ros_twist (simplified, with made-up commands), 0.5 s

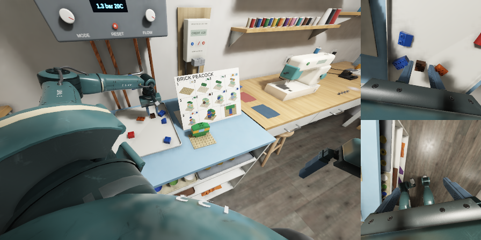R 394 -135 1008, 0 0 -100, 0 -100 0, 110. L 396 572 846, 6 12 -99, -90 44 0, 39. Base. Head 43 42. Camera 90 57 1300, 54 51 -67, 68 -73 0

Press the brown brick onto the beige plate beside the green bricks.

right_twist: {linear: {x: 0.000, y: 0.000, z: 0.000}, angular: {x: 0.00, y: 0.00, z: 0.00}}
right_gripper: {position: 0.110}
left_twist: {linear: {x: 0.016, y: 0.038, z: -0.020}, angular: {x: 0.00, y: 0.00, z: 0.00}}
left_gripper: {position: 0.039}
cmd_vel: {linear: {x: 0.000, y: 0.000}, angular: {z: 0.000}}
head: {pan: 0.00, tilt: 0.00}
